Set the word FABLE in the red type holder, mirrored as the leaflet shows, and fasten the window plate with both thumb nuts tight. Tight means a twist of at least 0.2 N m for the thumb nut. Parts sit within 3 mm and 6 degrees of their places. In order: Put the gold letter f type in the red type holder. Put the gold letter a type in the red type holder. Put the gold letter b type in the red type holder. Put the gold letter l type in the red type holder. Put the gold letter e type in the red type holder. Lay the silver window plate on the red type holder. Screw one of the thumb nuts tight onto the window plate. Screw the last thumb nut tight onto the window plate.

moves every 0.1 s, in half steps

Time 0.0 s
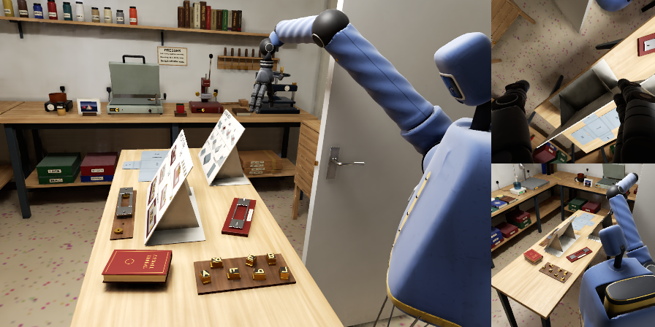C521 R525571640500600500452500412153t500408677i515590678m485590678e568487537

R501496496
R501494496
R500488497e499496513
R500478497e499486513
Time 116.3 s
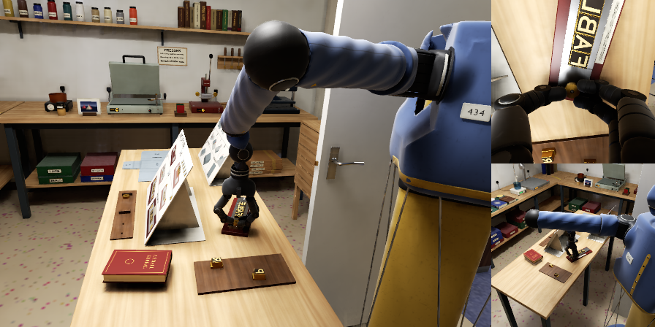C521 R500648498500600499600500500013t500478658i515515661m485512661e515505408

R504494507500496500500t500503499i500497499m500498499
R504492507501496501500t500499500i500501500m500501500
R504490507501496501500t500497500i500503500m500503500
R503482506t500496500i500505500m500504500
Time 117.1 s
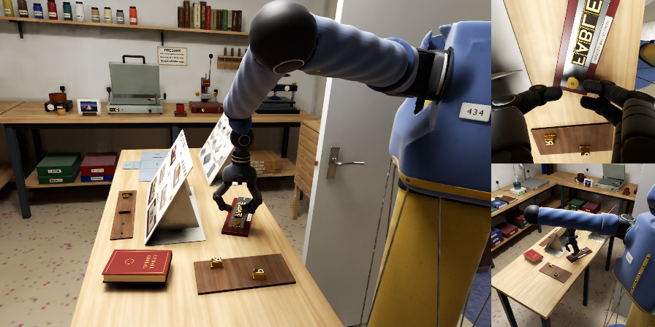C521 R499637499499600500600501504030t500471658i515524660m485523660e518494406

R497370506496502516500t500501500m500501500
R492368508494502520500e524396510
R483370511496502524500e530394513
R475374514496502527500e530400518
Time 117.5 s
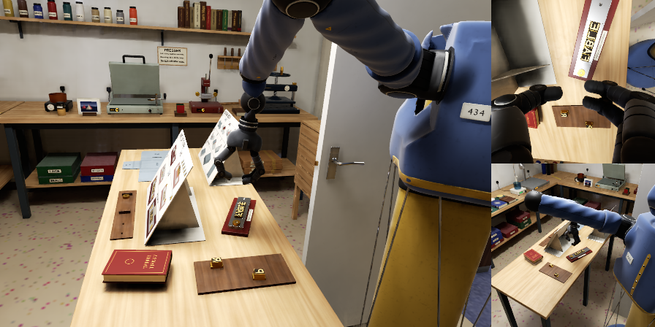C521 R497605501483599497599517502033t500472658i515527660m485527660e524470408

R465378518496500530500e525408525
R451384524496500530500
R439392530496502527500
R424404537496502524500
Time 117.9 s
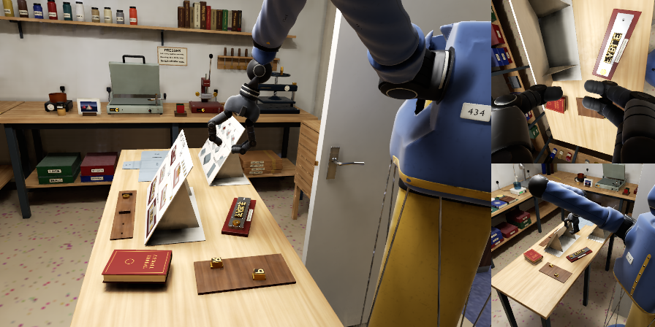C521 R485579506463593495593537500033t500472658i515527660m485527660e529451415

R411418541496502518500
R398436548497502514500e473478549
R390456551499502510500e462494552
R387478551499502504500e449512554
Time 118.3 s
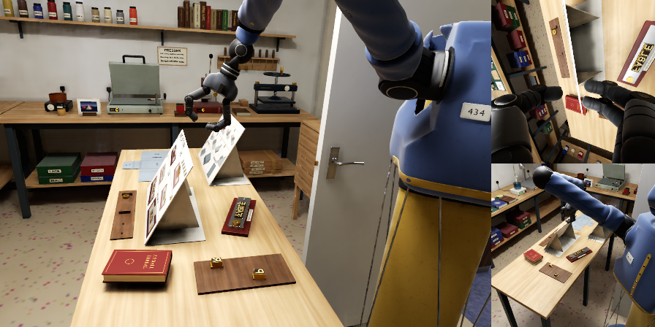C521 R463566516454589493589546498033t500472658i515527660m485527660e525444426

R384496551e441526557
R384516551500502503500
R387534548499504501500
R393548548499504499500
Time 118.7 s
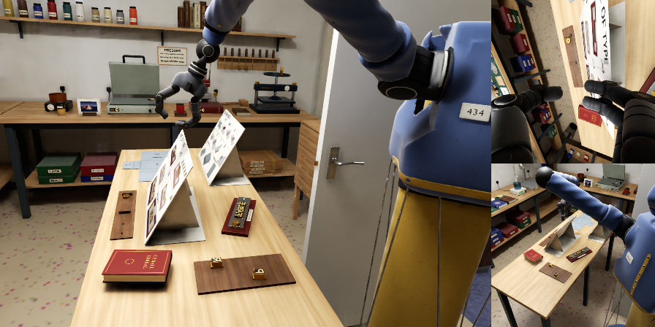C521 R437569527455589493589545496033t500472658i515527660m485527660e512450439

R398560545501502493500
R402570544503502489500
R408578541503502483500
R415588537504502479500
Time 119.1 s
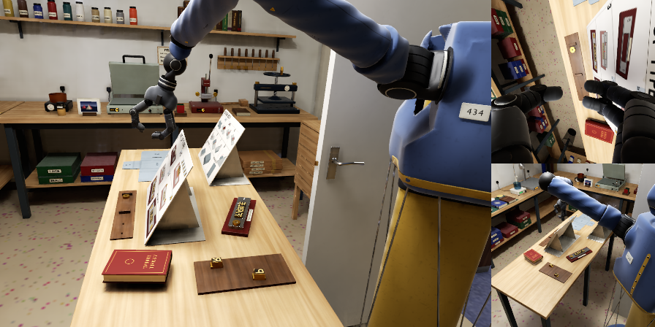C521 R415585536465594494594535495033t500472658i515527660m485527660e498464454

R421594534503502477500
R428602530504502476500
R435608528504502476500
R443612523504502479500
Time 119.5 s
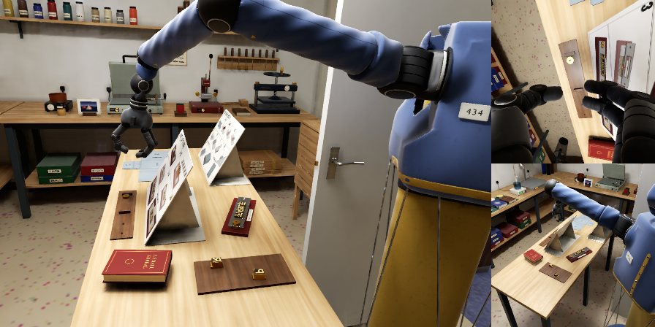C521 R398608543485599497599515495033t500472658i515527660m485527660e486482473

R453614521503502480500
R465612516503502486500
R476604513501502490500
R486582506500502494500
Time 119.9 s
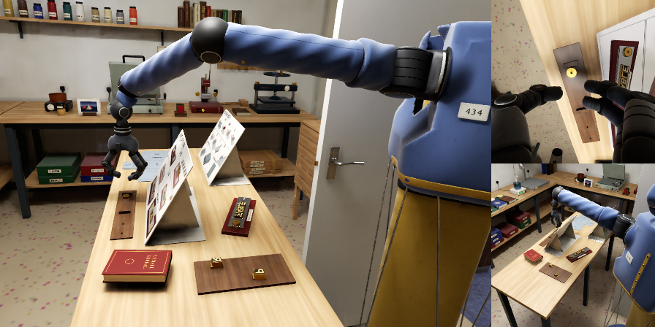C521 R389634546499600499600501494033t500472658i515527660m485527660e480502493

R494558506
R501536501501500501500
R504520501
R504508499
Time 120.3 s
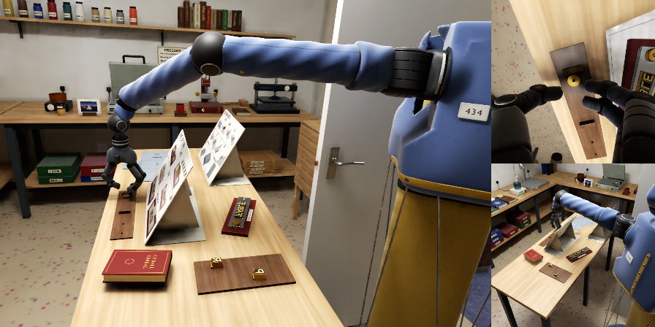C521 R388643547500600500600500493033t500472658i515527660m485527660e479509498

hold
hold
hold
hold
hold
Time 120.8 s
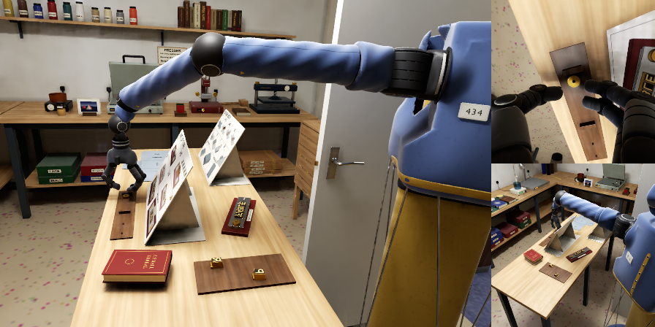C521 R388644547499600500600501493033t500472658i515527660m485527660e479509498

R507496499
R508496497
hold
hold
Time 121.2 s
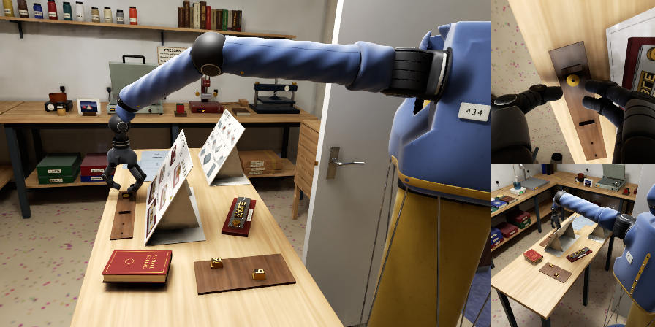C521 R388644546499600500600501493033t500472658i515527660m485527660e479509497

R506500503499502499500
R506506506499504499500
R506512506500504500500
R504516504500504500500
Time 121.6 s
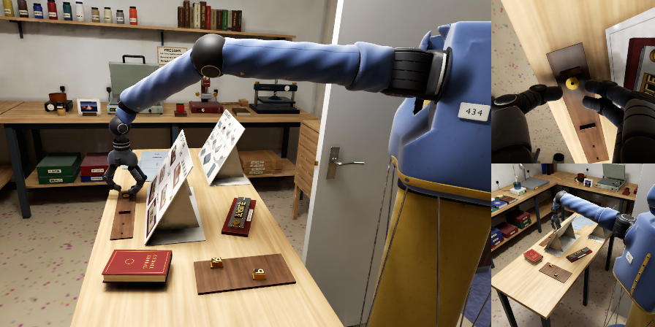C521 R389646547500600500600500491033t500472658i515527660m485527660e479510499

R504524501
R506528500
R506520500
R506510500
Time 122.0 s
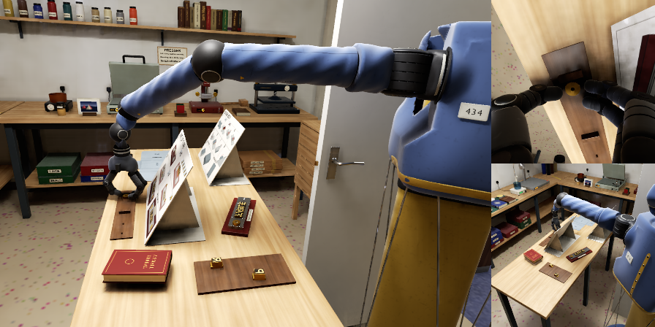C521 R388652548500600500600500490033t500472658i515527660m485527660e479514501

hold
R506498500
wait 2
Rt500505500i500495500m500495500
hold
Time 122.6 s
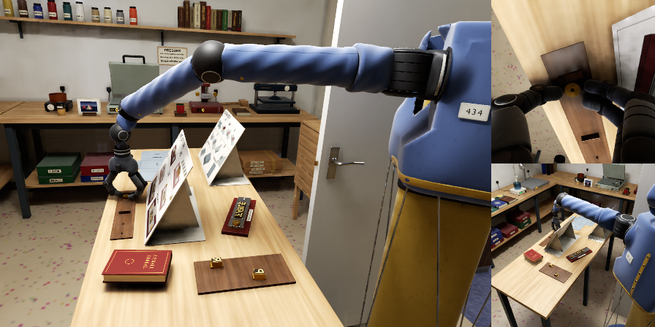C521 R388653548500600500599500490031t500473658i515526660m485526660e479515502

Rt500505500i500495500m500495500
Rt500503500i500495500m500495500
Rt500502500i500495500m500495500
Rt500503500i500495500m500495500
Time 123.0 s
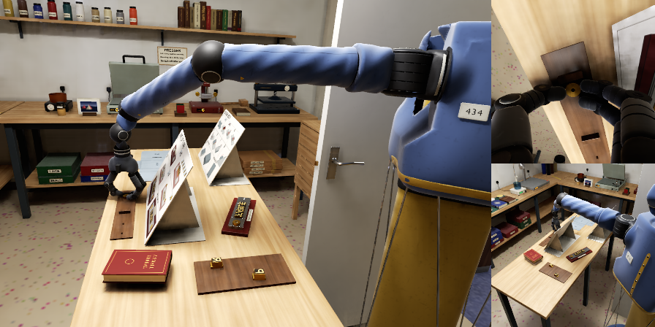C521 R388653548500600500599500490021t500477659i515520660m485520660e479515502

Rt500503500i500495500m500495500
Rt500499500i500499500m500495500
Rm500495500
Rm500495500
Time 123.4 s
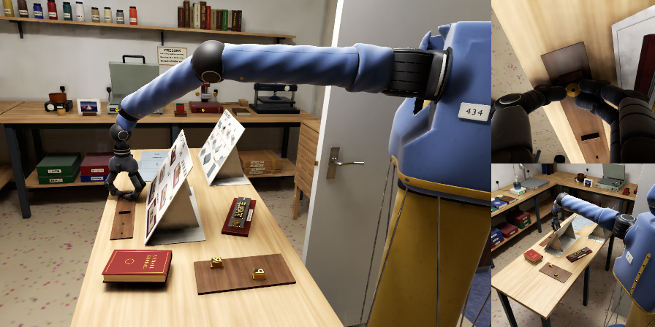C521 R389652548500600500599500490016t500478659i515518661m485514660e479515502

Rm500495500
Rm500495500
Rt500503499i500498499m500499499
Rt500505498i500496498m500499498
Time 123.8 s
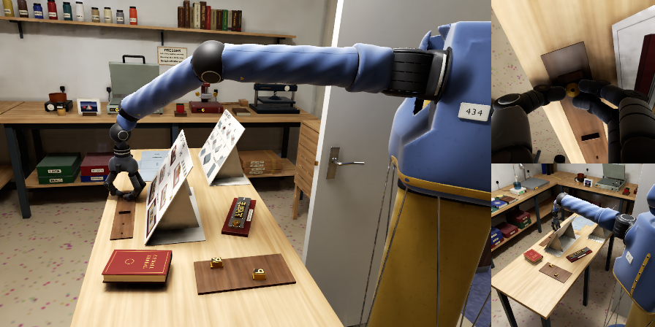C521 R388653548500600500599500490014t500477659i515517661m485509661e479515501

Ri500497498
Rt500505499i500495498m500499499
Rm500498500
R506494500t500505498i500494497
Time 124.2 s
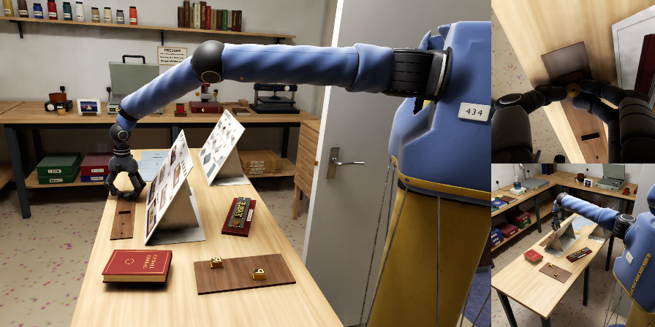C521 R388652548500600500599500490012t500479658i515518661m485509659e479515502

R506488500t500506498i500493497m500497499
R504480499i500492497
R506476497
R507474499t500506497i500491496
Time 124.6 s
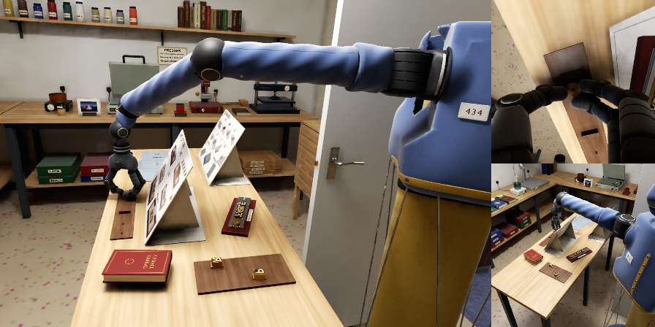C521 R388650548500600500599500490011t500480659i515518661m485508659e479512500

R507480499
R506490500m500499500
hold
hold
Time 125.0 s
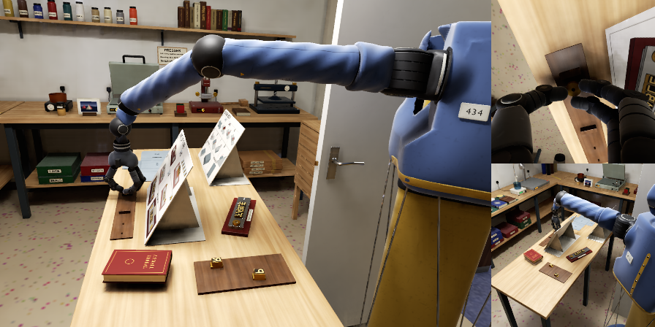C521 R389647548500600500599500490010t500480659i515518662m485507659e479511500

R504496499
R504494499
R504484499
R506468500
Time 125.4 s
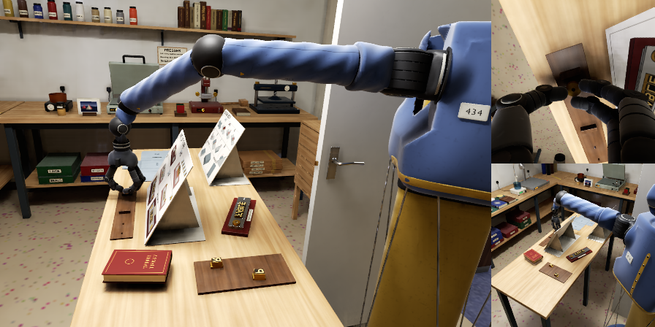C521 R388646548500600500599500490010t500480659i515518662m485507659e479510500

R507434499501500501500i500491495m500501501
R507402499501500504500
R511382497501500510500
R517374500503500514500t500507496i500490494m500500501
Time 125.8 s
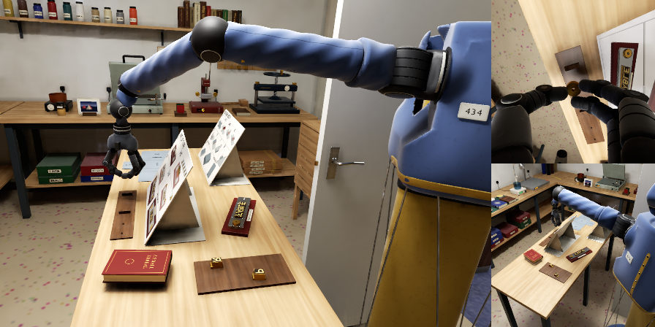C521 R389627547495600500599505490010t500480659i515518662m485507659e481497490

R524370499504500518500i500489494
R528372500504500524500t500508495m500499500
R537374500506500528500t500508496i500488493e534426418
R549378501507502530500
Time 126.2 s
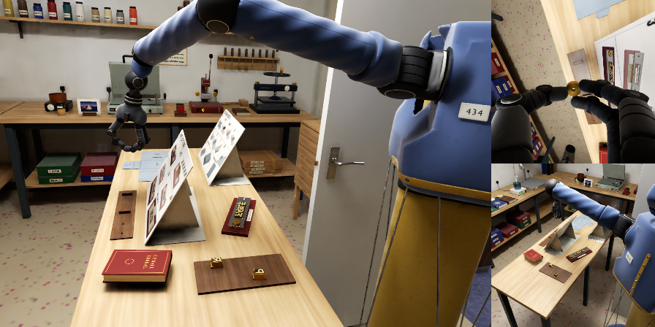C521 R394599547477597503597523490010t500480659i515518662m485507660e488478469

R565382500506502528500
R576390500506500525500
R589402501506500523500
R602416500504502518500
